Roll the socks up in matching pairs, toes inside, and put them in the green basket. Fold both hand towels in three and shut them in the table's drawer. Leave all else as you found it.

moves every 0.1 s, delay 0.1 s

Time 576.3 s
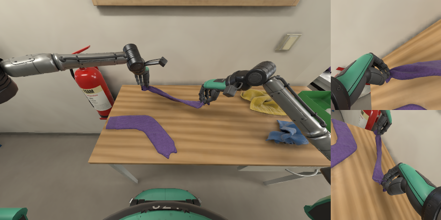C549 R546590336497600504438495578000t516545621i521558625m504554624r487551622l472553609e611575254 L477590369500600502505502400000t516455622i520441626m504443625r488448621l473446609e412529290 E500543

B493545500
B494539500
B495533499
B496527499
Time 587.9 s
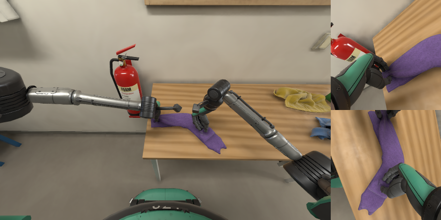C549 R546616317531585458449553568017t515531624i521563625m504562625r487563622l472565609e599582262 L491616336500600503501503400024t515471624i521433625m504432625r488437621l473434609e413539291 E500543

L500496500r500490500
Rm500501500
Lr500497500
R499498501t500498500i500502500m500502500r500502500l500502500 L499497499501502500500t500500501m500501500r500501500l500501500
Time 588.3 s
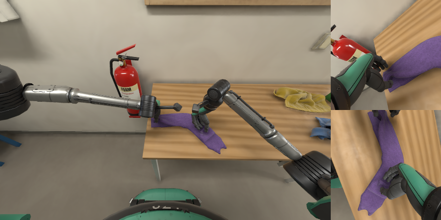C549 R546616317532585458449552568025t515527624i521567625m504567625r487567622l472569609e599582262 L491614336500600504501504400044t515483624i521424625m504423625r488423621l473421609e412538291 E500543

R498494503502500501500 L497493497503505500500r500501500l500501500
R498489503503500502500t500497500i500502500m500503500r500503500l500503500 L495489494505508499500t500499500
R498486503504500503500 L493486491507510498500
R498486502504500504500t500497500i500502500m500502500r500502500l500503500 L492486489509512498500
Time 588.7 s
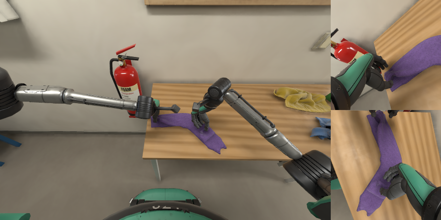C549 R545614318530587460448550570029t515525624i521569625m504569625r487570622l472571609e599582262 L490612335501600508494508400044t515483625i521423625m504424625r488423621l473422609e409536289 E500543

R499489501505500504500m500502500 L491490488509513499500
R501492498506500504500t500498500i500503500m500502500r500502500l500502500 L490495487509513498500
R503494495508500506500 L488498486509513497500
R507496491509501507500t500498500m500502500r500502500l500502500 L487500484508513496500e473503473
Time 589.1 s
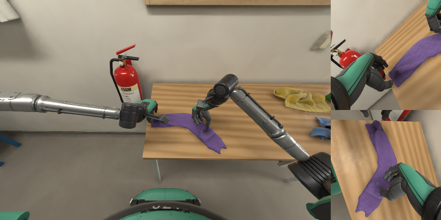C549 R544609319525591467446541573035t515522624i521571625m504572625r487572622l472574609e601581260 L486607331506598521476522405044t515482624i521423625m504424625r488423621l473422609e398536281 E500543

R510496487509500507500 L486500483508513496500
R512497484509500507500t500498500i500502500m500502500r500502500l500502500 L485500484509512496500
R513498482509500507500 L485501484509512496500
R514499481509500507500 L486501485508512495500
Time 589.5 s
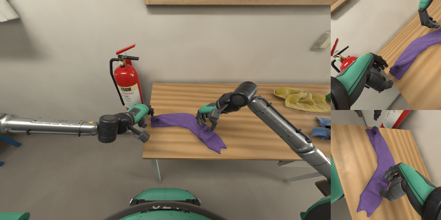C549 R548608314515597480443525578038t514521624i521573625m504574625r487574622l472576609e611579247 L480607325515594532460535415044t515482624i521423625m504424625r488423621l473422609e386538268 E500543

R515500481509500507500t501499500 L487501486507512495500
R515503480508500506500e519476455 L489500489506510496500
R515507479507499505500e506490452 L491500490505509496500
R515512480506499505500e493507447 L491501491505509496500
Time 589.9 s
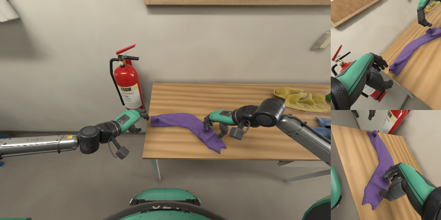C549 R554608307505600493441508580040t515519624i521575625m504574625r487575622l472577609e621570228 L475607319527588538449547428044t515482624i521423625m504424625r488423621l473422609e378541253 E500543

R515515481506500505500e485511447 L490502491505510495500
R513516485505501504500e485506456 L491502491505510495500
R508515491503501502500 L492502491504509496500
R504515496501500500500 L493502493504507497500
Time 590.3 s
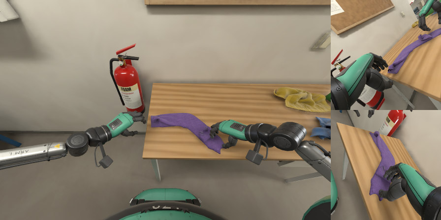C549 R559613300497600503440496580041t515519624i521575625m504574625r487575622l472577609e616573207 L472607315538583540443555439044t515482624i521423625m504424625r488423621l473422609e375542242 E500543

R502514498 L494502495503506497500
R501512499500500500500 L495502497503506497500
R500508499 L497501497502505498500
hold
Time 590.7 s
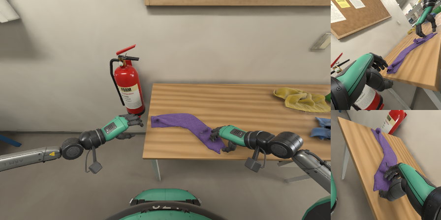C549 R560620299497600504441495580041t515519624i521575625m504574625r487575622l472577609e615574203 L469609313546579540440561448044t515482624i521423625m504424625r488423621l473422609e374542238 E500543

R500501500
hold
hold
R500499500
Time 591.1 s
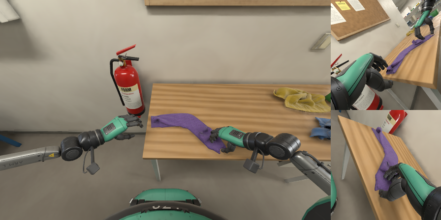C549 R560621299497600504441495580041t515519624i521575625m504574625r487575622l472577609e614574203 L469609312547579540439561450044t515482624i521423625m504424625r488423621l473422609e374542238 E500543

hold
R500501500
R500503500
R500503500
R500503500
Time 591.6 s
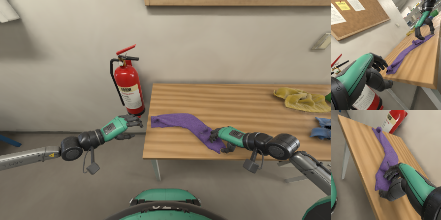C549 R560621299497600504441495580041t515519624i521575625m504574625r487575622l472577609e614574203 L469609312547579540439562450044t515482624i521423625m504424625r488423621l473422609e374542238 E500543

R500503500
hold
R500503500
hold
hold
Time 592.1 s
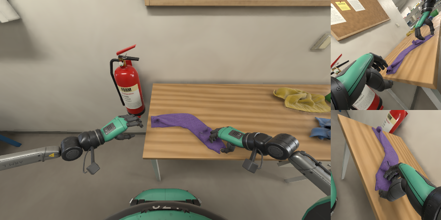C549 R560622299497600504441495580041t515519624i521575625m504574625r487575622l472577609e615574203 L469609312547579540439562450044t515482624i521423625m504424625r488423621l473422609e374542238 E500543

Rt500502500i500498500m500498500r500498500l500499500
R499503500t500505500r500495500l500495500
R499503501t501513498i499495499m500497499r500495500
R499502502t502525494i499489498m500494498r500496500l500496500
R499502502t502524493i500489498m500493498r500497500l500497500
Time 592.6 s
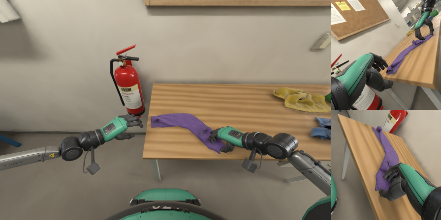C549 R560622299497600504441495580031t515526623i521571624m504572625r487570622l472572609e615574204 L469609312547579540439562450044t515482624i521423625m504424625r488423621l473422609e374542238 E500543

R498501502t502525490i500485496m500491498r500496500l500496500
R498501501t502516494i500488497m500492499r500495500l500495500
R499502501t501508498m500494499r500495500l500495500
R499503502t500505499i500492498m500496500r500495500l501495500
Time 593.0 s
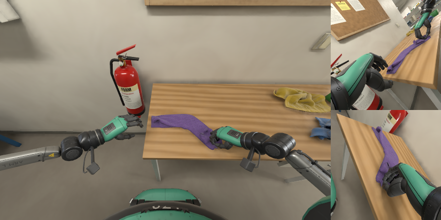C549 R559622300497600504441495580000t517548617i521561623m504561623r487565622l472567609e614575204 L469609312547579540439562450044t515482624i521423625m504424625r488423621l473422609e374542238 E500543

R499503502t500503500i499493499r500495500l501495500
R499503502t500502500m500498501r500496500l500496500
Rt500501501i500496500r500497500l500497500
R500503501t501503500i500496500m500498501r500497500l500497500
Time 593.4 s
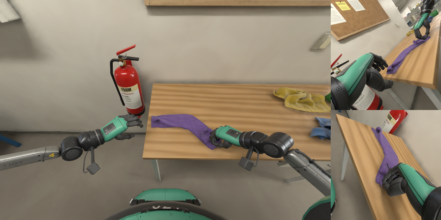C549 R559622301496600505441494580000t516547619i520556623m504558623r487559622l472561609e614575205 L469609312547579540439562450044t515482624i521423625m504424625r488423621l473422609e374542238 E500543

R500503501r500497500l500497500
R499503502t501508497i500495499m500497500r500497500
Rt501508497r500497500l500498500
R499503502t502513494i500492497m501496499l500498500
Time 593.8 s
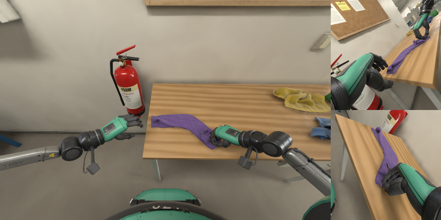C549 R558622302497600505441494580000t516546620i521555623m504555623r487556622l472558609e614576207 L469609312547579540439562450044t515482624i521423625m504424625r488423621l473422609e374542238 E500543

R500503501t502515494i499491497m501496499l500498500
Rt503519491i499488496m500495498r500499499
Rt503521489i499487494m500494497r500499500l500499500
R501503500t503522488i499485494m500492497r500498500l500498500
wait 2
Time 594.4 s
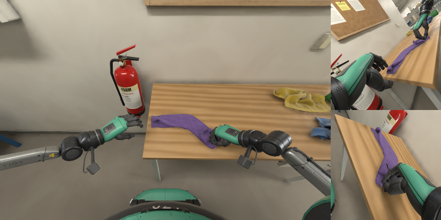C549 R558622302497600505441494580000t515548620i521554624m503554624r487553622l472554609e615576207 L469609312547579540439562450044t515482624i521423625m504424625r488423621l473422609e374542238 E500543

Rr500498500l500499500
R501503500t504521488i499484493m501492496
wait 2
R500503499l500499500
Rt503521489
Rm501493497
hold
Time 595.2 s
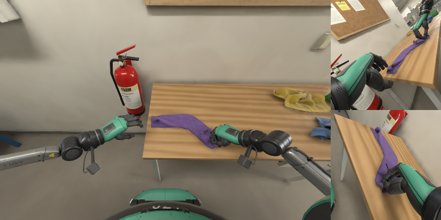C549 R558622302497600505441494580000t516550620i523554624m503553624r487551622l472553609e615576207 L469609312547579540439562450044t515482624i521423625m504424625r488423621l473422609e374542238 E500543

R500502499t503521488m501492497r500499500l501499500
R500500499499500499500i497484493m501492496
R499497500498500499500
R499493501498500499500t503521488m501492496
R499489502498500499500r500499500
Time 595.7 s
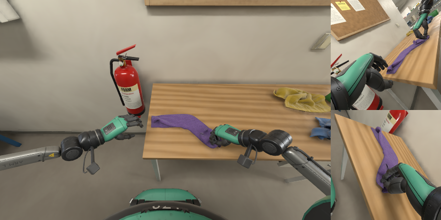C549 R558621302498600503441496580000t516552620i526552624m504553624r487550622l473552609e615576208 L469609312547579540439562450044t515482624i521423625m504424625r488423621l473422609e374542238 E500543

R499488502498500498500
R499490502498500498500
R499493501498500499500
R499495501
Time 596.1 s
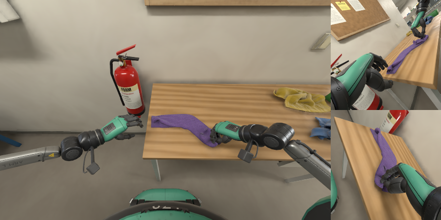C549 R558617302500600501441500580000t516552619i526550624m504553624r487549622l473551609e617575212 L469609312547579540439562450044t515482624i521423625m504424625r488423621l473422609e374542238 E500543

R500498500
hold
hold
R497496503498500498500
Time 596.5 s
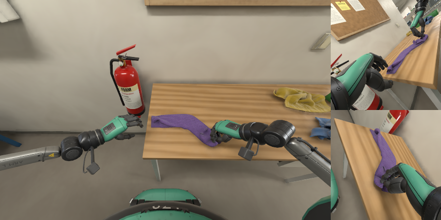C549 R558616302500600500441500580000t516553619i526550624m504553624r487549622l473551609e617574213 L469609312547579540439562450044t515482624i521423625m504424625r488423621l473422609e374542238 E500543

R495492506495500497500
R494489509493500495500
R493488511492500494500
R492490512491500493500
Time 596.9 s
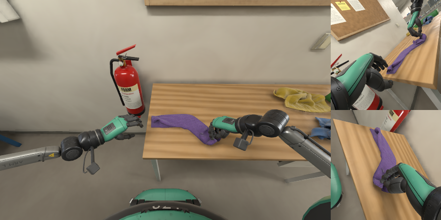C549 R556612305506599492441510580000t516553619i526550624m504553624r487549622l473551609e619574222 L469609312547579540439562450044t515482624i521423625m504424625r488423621l473422609e374542238 E500543

R491495512490500493500
R490498512490500493500
R490500513491500493500
R491501514491500493500
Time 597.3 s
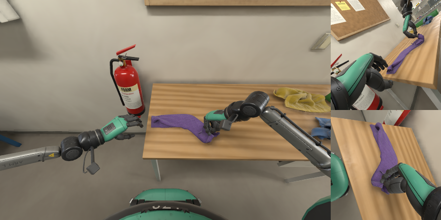C549 R552611309517596477443528577000t516553619i526551624m504552624r487549622l473551609e615578240 L469609312547579540439562450044t515482624i521423625m504424625r488423621l473422609e374542238 E500543

R490502513491500493500l500499500
R490503513491500493500t503513492
R491505512492500494500t503511493i495492496
R492506510493500495500
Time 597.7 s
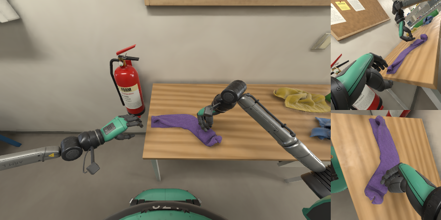C549 R549612315526590465446544572000t516559616i524547622m504549623r487549622l473551609e605582254 L469609312547579540439562450044t515482624i521423625m504424625r488423621l473422609e374542238 E500543

R495505506496500497500i497490496
Ri499489495r500502500l500502500
hold
R500500500500500500500t505510494i499490495
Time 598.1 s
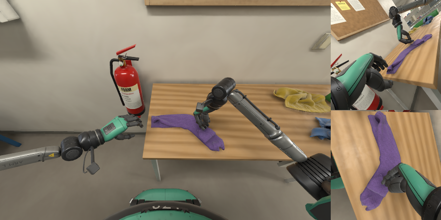C549 R547613317530587460448550569000t513559616i520548622m503549623r487550622l473551609e600582260 L469609312547579540439562450044t515482624i521423625m504424625r488423621l473422609e374542238 E500543

R500500500t504502500i501496497m501497499
R500499500t503499502i501498498m501498500l500501500
R501497499502500501500t501491505i501503499m500501501r500502500l500503500
R502496498503500502500t500479508i502510502m499507502r500507500l500505500
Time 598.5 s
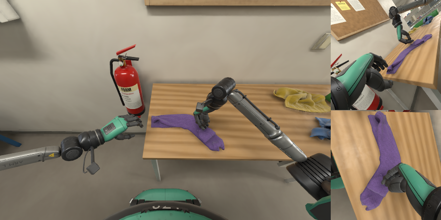C549 R547613317530587460448550570000t514560617i522548621m503550624r487551622l473553609e600582260 L469609312547579540439562450044t515482624i521423625m504424625r488423621l473422609e374542238 E500543

R502495496504500503500t499474508i502512503m499509502r500508500l500506500
R503495496505500504500t498473508i502512504l500506500
R503495496505500504500t498472508i502513504m499510502r500505500l500506500
R504496496505500503500t498473508
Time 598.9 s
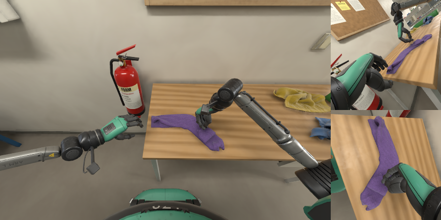C549 R548611316525591466446542573000t514556617i523551622m503554624r487559622l473560609e603582257 L469609312547579540439562450044t515482624i521423625m504424625r488423621l473422609e374542238 E500543

R503496496505500503500t498475506i502512503m500508502r500505500l500505500
R503496496504500504500t500492501i500504501m501504500r500503500
R503497496504500504500t501494500i499504500m501505500r500505500l500505500
R504498496505500504500t502497500
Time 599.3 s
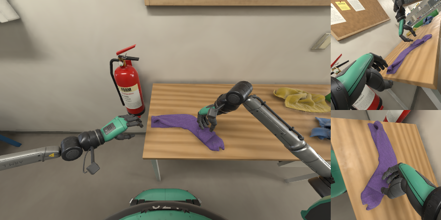C549 R549610314520594472444534575021t512529624i524565626m503563626r487564622l473566609e607581252 L469609312547579540439562450044t515482624i521423625m504424625r488423621l473422609e374542238 E500543

R504498495505500504500t502495500i498504500m501505500r500505500l500505500
R504499494505500503500t501497500
R504499495504500503500t501495500i499505500m501505499r500505500l500505500
R504500495504500503500t501497500i499503500
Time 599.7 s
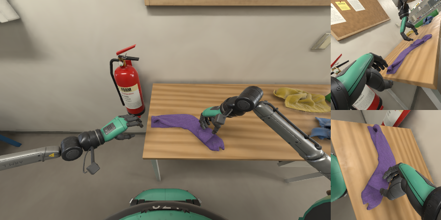C549 R551609312516597480442526578031t514524624i522570625m504569626r487569622l473571609e612579245 L469609312547579540439562450044t515482624i521423625m504424625r488423621l473422609e374542238 E500543

R505500494504500503500t501495500i499505500m500505500r500505500l500505500
R506501493505500503500t501497500i499503500
R506501492505500504500t501495500i499504500m500505500r500505500l500505500
R506501491504500504500t500497500i500503500
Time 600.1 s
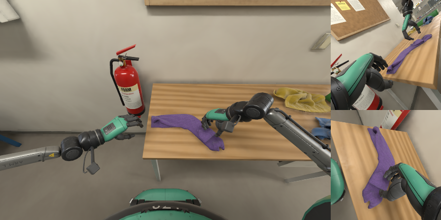C549 R553610310511598486441518579041t515519624i521575625m504574626r487575622l472577609e616577237 L469609312547579540439562450044t515482624i521423625m504424625r488423621l473422609e374542238 E500543

R506501492504500503500t500495500i500505500m500505500r500505500l500505500
R505502492504500503500
R505502492504500503500t500495500i500505500m500505500r500505500l500505500
R505502492504500503500i500503500m500503500
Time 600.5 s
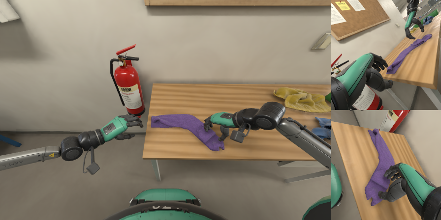C549 R555610307506600492441510580051t515514624i521580625m504580625r487580622l472582609e620572228 L469609312547579540439562450044t515482624i521423625m504424625r488423621l473422609e374542238 E500543

R505503493504500503500t500495500i500505500m500505500r500505500l501503500
R505504494505500503500i500503500m500503500l500503500
R504504494505500503500t500495500i500505500m500505500r500505500l501502500
R503505495504500503500i500503500l500503499
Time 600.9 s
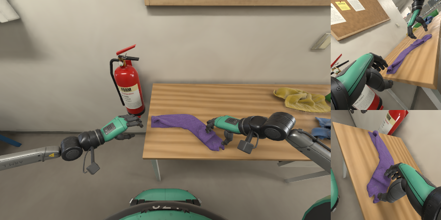C549 R557612304501600499441501580061t515509624i521585625m504585625r487586622l472587609e621570219 L469609312547579540439562450044t515482624i521423625m504424625r488423621l473422609e374542238 E500543

R503505496504500503500t500495500i500504500m500505500r501504500l500503499
R502508498503500503500t500497500m500503500l499504499
R501513498503500502500m500501500r500501500
R501516499502500501500
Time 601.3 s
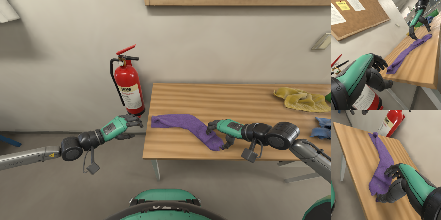C549 R557615303496600505441494580070t515504624i521589626m504590625r488590622l472592608e618572211 L469609312547579540439562450044t515482624i521423625m504424625r488423621l473422609e374542238 E500543

R501515499501500501500
R501510499501500501500
R500504499
hold
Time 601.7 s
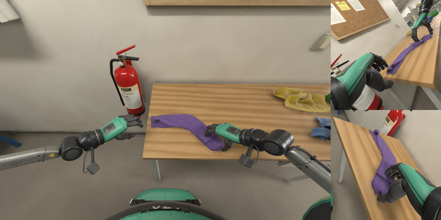C549 R558620302495600507441492580071t515504624i521589625m504589625r487590622l472592608e617573208 L469609312547579540439562450044t515482624i521423625m504424625r488423621l473422609e374542238 E500543

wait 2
R500500500
R500501500
R500502500
R500502500
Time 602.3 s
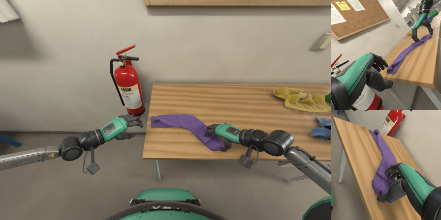C549 R558621303495600507441491580071t515504624i521589625m504589625r487590622l472592608e617573208 L469609312547579540439562450044t515482624i521423625m504424625r488423621l473422609e374542238 E500543

R500502500
R500502500
R500502500
Rt501501500
R500502501t501502500r500496500l501496501
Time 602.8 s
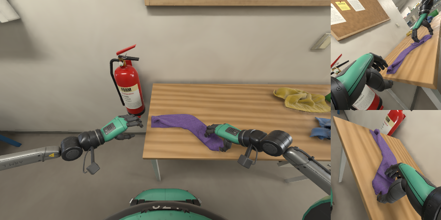C549 R558621303495600507441492580071t514504624i521589625m504589625r487590622l472592608e617573208 L469609312547579540439562450044t515482624i521423625m504424625r488423621l473422609e374542238 E500543

Rt501507500i500497500m500498500r500494500l501494501
R499502501t501513500i500494500m500497500
R499502502501500500500t501519499i500491500m500495499r500497500l500498500
R499502502m500495500r500496500l499497500
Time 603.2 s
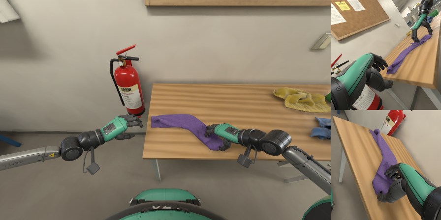C549 R557621303495600507441492580061t515510624i521585625m504587625r487584622l473586609e617573208 L469609312547579540439562450044t515482624i521423625m504424625r488423621l473422609e374542238 E500543

R499501502501500501500t500514499i500491500m500493500r500494500l500494500
R499501502t499494501i500499500m500496501r500498500l500498500
R499501501501500501500m500497500
R499501501t499492501i500499500m500496500r500499500l500499500
